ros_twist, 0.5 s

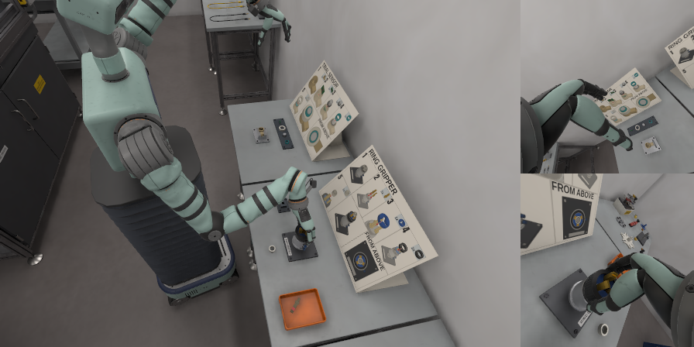R 409 -421 112, 1 1 -100, -2 -100 -1, 57, tips 14 3 105, 18 73 106, 4 73 105. L 476 40 545, 0 0 -100, -100 0 0, 81, tips 13 10 103, 18 -89 104, 3 -90 105. Base. Camera 88 -750 960, 26 57 -78, 92 -39 2

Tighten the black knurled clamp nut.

right_twist: {linear: {x: -0.004, y: 0.004, z: -0.001}, angular: {x: -0.02, y: -0.02, z: 1.99}}
right_gripper: {position: 0.068}
right_thumb: {thumb_x: -0.002, thumb_y: -0.004, thumb_z: 0.000}
right_index: {index_x: -0.001, index_y: 0.014, index_z: 0.000}
right_middle: {middle_x: 0.000, middle_y: 0.011, middle_z: 0.000}
left_twist: {linear: {x: -0.001, y: -0.002, z: 0.000}, angular: {x: 0.00, y: 0.00, z: 0.00}}
left_gripper: {position: 0.081}
left_thumb: {thumb_x: 0.000, thumb_y: 0.000, thumb_z: 0.000}
left_index: {index_x: 0.000, index_y: 0.000, index_z: 0.000}
left_middle: {middle_x: 0.000, middle_y: 0.000, middle_z: 0.000}
cmd_vel: {linear: {x: 0.000, y: 0.000}, angular: {z: 0.000}}
